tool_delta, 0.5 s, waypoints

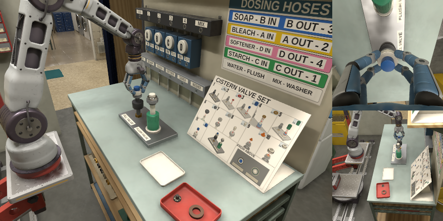R -142 450 1008, 0 100 0, -87 0 -49, 28, tips 19 -22 146, 18 22 146, -18 23 146, -18 -22 146. Camera 621, 0 49 87, 100 0 0

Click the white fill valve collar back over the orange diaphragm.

R500500500500500540486t499516495i501479492m501479493r501521493
